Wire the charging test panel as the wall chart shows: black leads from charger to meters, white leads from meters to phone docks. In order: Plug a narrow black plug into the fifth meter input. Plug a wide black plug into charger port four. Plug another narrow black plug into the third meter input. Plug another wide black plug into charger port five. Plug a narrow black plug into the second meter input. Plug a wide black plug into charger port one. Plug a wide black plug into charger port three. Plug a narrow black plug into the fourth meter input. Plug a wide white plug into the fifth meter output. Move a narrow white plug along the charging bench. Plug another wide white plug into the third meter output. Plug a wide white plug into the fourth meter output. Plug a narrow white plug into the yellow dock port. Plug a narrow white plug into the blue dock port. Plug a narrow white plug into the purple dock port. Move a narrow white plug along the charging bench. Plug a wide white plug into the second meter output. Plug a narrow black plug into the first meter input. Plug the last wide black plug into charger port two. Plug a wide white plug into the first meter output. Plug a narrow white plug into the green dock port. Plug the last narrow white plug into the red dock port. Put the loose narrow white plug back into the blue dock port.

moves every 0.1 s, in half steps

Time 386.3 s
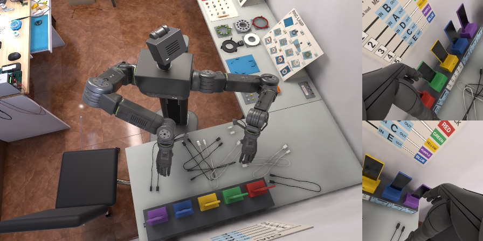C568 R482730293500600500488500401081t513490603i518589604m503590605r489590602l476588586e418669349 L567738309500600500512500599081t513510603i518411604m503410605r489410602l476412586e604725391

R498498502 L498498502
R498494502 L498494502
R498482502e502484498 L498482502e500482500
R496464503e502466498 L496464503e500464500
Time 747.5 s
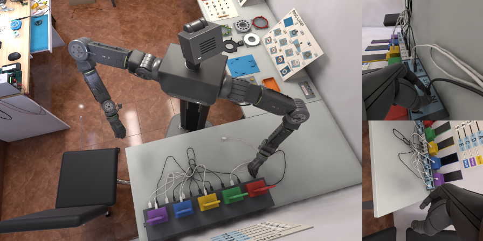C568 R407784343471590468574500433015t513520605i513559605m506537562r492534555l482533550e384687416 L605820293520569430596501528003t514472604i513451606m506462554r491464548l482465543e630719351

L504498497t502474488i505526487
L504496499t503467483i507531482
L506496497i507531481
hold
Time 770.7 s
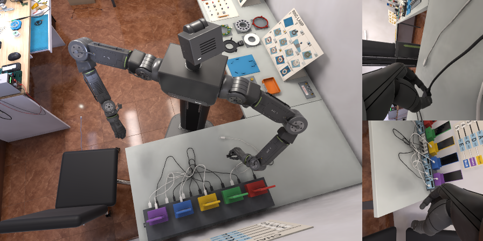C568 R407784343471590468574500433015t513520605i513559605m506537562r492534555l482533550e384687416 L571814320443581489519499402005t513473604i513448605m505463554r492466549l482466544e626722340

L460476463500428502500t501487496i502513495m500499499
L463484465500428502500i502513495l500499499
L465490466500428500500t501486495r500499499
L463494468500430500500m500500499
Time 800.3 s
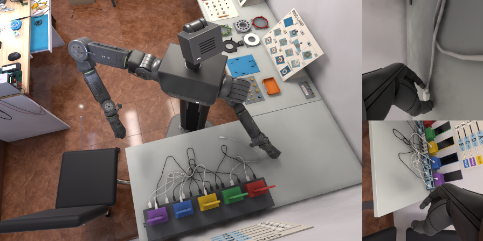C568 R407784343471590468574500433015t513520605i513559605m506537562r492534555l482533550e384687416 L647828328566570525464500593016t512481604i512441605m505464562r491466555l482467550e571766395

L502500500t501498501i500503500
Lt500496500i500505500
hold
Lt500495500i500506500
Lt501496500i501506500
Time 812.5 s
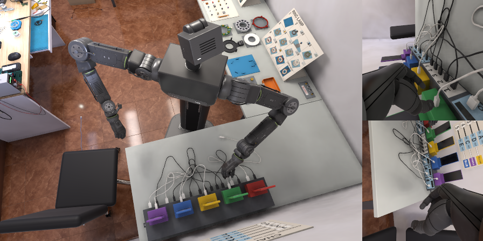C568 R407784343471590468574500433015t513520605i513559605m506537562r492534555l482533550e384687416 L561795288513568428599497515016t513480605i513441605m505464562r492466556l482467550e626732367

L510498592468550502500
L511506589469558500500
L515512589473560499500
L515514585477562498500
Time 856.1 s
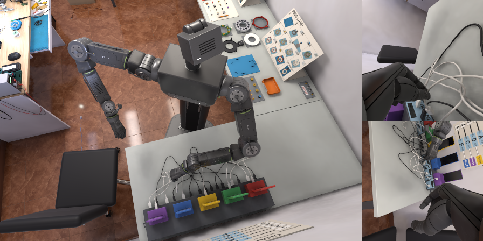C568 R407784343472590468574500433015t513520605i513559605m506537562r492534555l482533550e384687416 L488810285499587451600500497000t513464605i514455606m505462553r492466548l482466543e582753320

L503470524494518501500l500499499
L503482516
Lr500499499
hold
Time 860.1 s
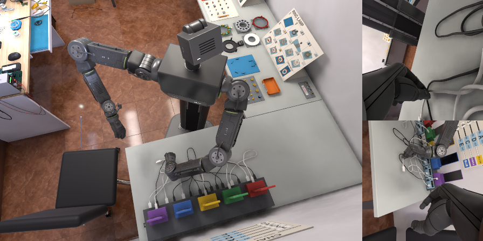C568 R407784343471590468574500433015t513520605i513559605m506537562r492534555l482533550e384687416 L475825317462592508478500402000t513464605i514455606m505462552r492464547l482465542e543741306

L493500505
hold
hold
hold
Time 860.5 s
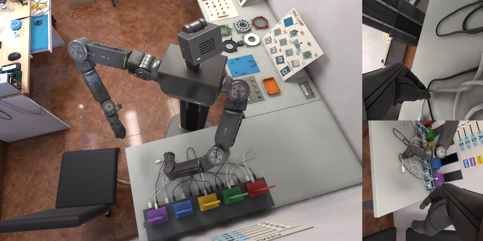C568 R407784343471590468574500433015t513520605i513559605m506537562r492534555l482533550e384686416 L475825317463593509478500402000t513464605i514455606m505462552r492464547l482465542e541741306

hold
Lt501485495i503514495m500501501r500500501l500500501
Lt500500498i501501498m500501505r500500503l501502502
Lt499513499i498489499m500501508r500502507l501501504
Lt497516499i496485500m500500507r500501505l501502506
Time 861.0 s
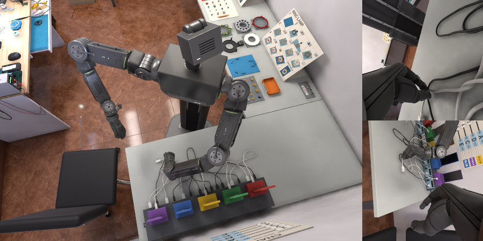C568 R407784343472590468574500433015t513520605i513559605m506537562r492534555l482533550e384687416 L475825318463593509478500402000t514466605i516453606m505463557r492465550l482467545e541741306

L502498502t498518499i496485499m500500505
Lt498513498i498492499r500500502
Lt499509498i499498499
Lt500501500i500501500m500500501r500500502l500500501
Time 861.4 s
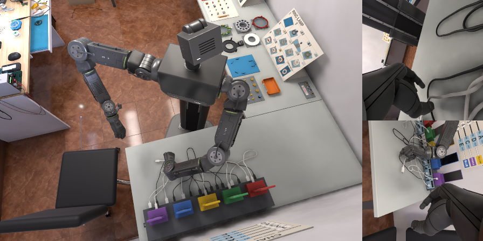C568 R407784343472590468574500433015t513520605i513559605m506537562r492534555l482533550e384687416 L475825318463593509478500402020t512484603i512440605m505463562r492466554l482468549e541741306

Lt500497501
Lt500495501r500500501
Lt500496501
hold
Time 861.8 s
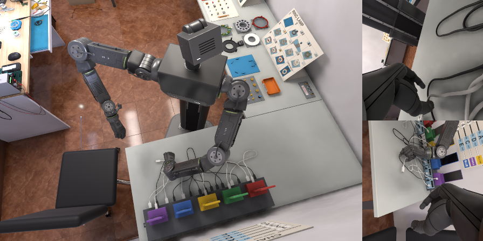C568 R407784343472590468574500433015t513520605i513559605m506537562r492534555l482533550e384687416 L475825318463593508478500402017t512481604i512441605m505463562r492466555l482468550e541741306

L502488502
L502474502
L498462502
L492460502501496504500
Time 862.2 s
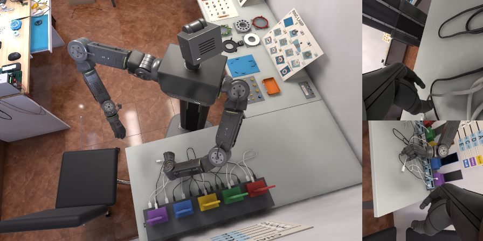C568 R407784343472590468574500433015t513520605i513559605m506537562r492534555l482533550e384687416 L475823317463593508478500402016t512480605i512441605m505463562r492466555l482468550e543740305

L478470502502490512500
L466482503504482522500
L456492505504476530500
L454498505503474534500
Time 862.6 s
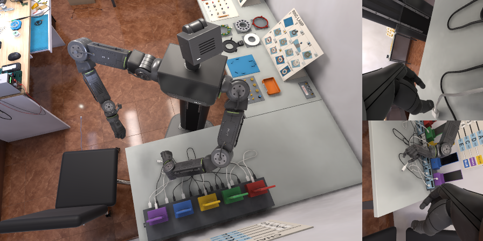C568 R407784343472590468574500433015t513520605i513559605m506537562r492534555l482533550e384687416 L469818318454588506486500401016t512480605i513441605m505463562r492466555l482468550e545740304

L458500504502476530500
L462500503501478526500e509522515
L474500501501486518500
L486500501500492510500
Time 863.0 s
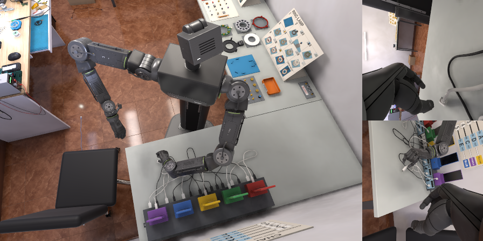C568 R407784343471590468574500433015t513520605i513559605m506537562r492534555l482533550e384687416 L461818318440580500499500400016t512480605i513441605m505463562r492466555l482468550e548744307

hold
hold
hold
hold
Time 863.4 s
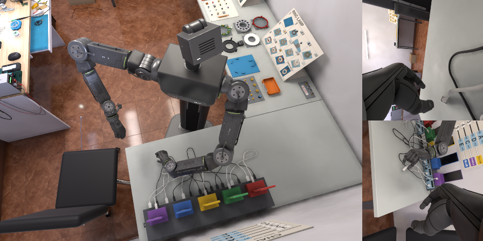C568 R407784343472590468574500433015t513520605i513559605m506537562r492534555l482533550e384687416 L461818318439579500501500400016t512480605i513441605m505463562r492466555l482468550e548745307

hold
hold
hold
hold
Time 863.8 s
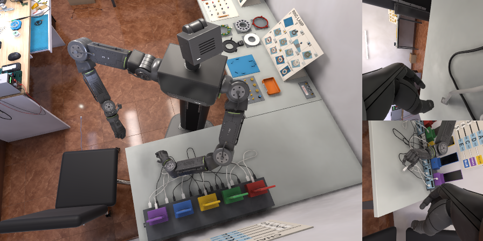C568 R407784343472590468574500433015t513520605i513559605m506537562r492534555l482533550e384687416 L461818318439579500501500400016t512480605i513441605m505463562r492466555l482468550e548745307

hold
hold
hold
hold
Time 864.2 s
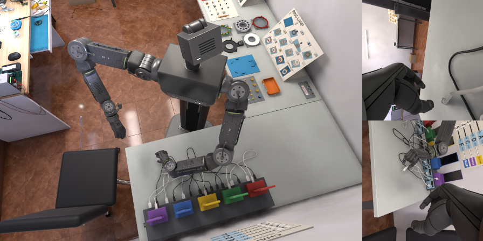C568 R407784343472590468574500433015t513520605i513559605m506537562r492534555l482533550e384687416 L461818318439579500501500400016t512480605i513441605m505463562r492466555l482468550e548745307

R509498496502502489500 L509474506
R516498489504506477500 L516450511
R528500478509510462500 L529428513500496500500
R537500470514512448500 L543424512500490498500e564452461
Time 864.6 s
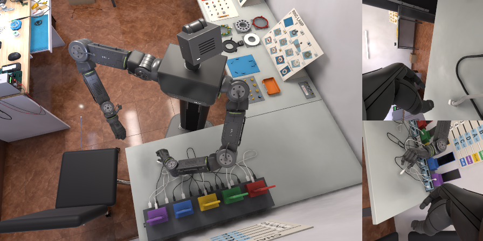C568 R408784342478593470573495431015t513520605i513559605m506537562r492534555l482533550e384689417 L462813319439579499501500400016t512480605i513441605m505463562r492466555l482468550e553742304

R544502465521512443500 L570426505501474494500e590438460
R548504462529512439500 L596430500502460489500e611424462
R549508460536510444500e504608491 L617434495505448485500
R551512459543508449500e510624490 L625436494505444485500
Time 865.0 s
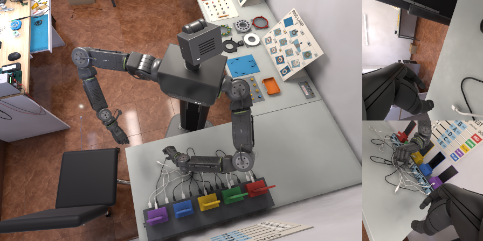C568 R418785336513598486562481424015t513520605i513559605m506537562r492534555l482533550e383701415 L477800318445582487521499402016t512480605i513441605m505463562r492466555l482468550e570729298

R554516455551504457500 L627438494507442484500
R558522454556502465500 L625438494508442486500
R561528449562502476500 L623438492509440486500
R565534449565504487500 L625438492512440488500
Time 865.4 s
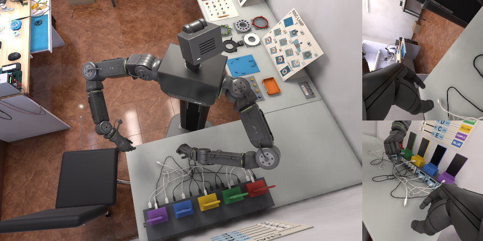C568 R427789329535592516557492418015t513520605i513559605m506537562r492534555l482533550e386723407 L498789317459587474553499415016t512480605i513441605m505463562r492466555l482468550e591714299

R569540448566506503500 L624440490512440488500
R570544450563508518500 L626442490512442488500
R570550452557512532500 L622444488512444488500
R566554454549516541500 L614448490512448489500
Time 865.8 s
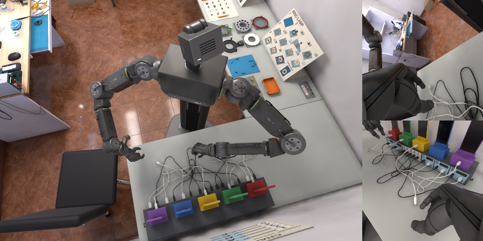C568 R439796321532582548553526420015t513520605i513559605m506537562r492534555l482533550e393737387 L520779315475591468578500438016t512480605i513441605m505463562r492466555l482468550e615707315

R565558459537522552500e551532394 L590458491511456492500
R560560462525526556500e546514399 L566470493507468495500
R556560465512530561500e543502406 L536484497
R552558465501532559500e544496410 L516492499502492498500
